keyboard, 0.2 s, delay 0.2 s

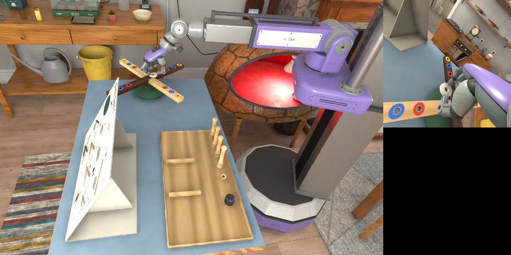R -119 596 995, 1 100 0, -97 1 -26, 8, tips 18 27 104, 18 67 105, 7 33 72, -8 29 66, -17 31 59. Camera 730, 5 67 74, 100 -8 0

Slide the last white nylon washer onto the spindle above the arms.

> a9 f9 w19 e1 x8
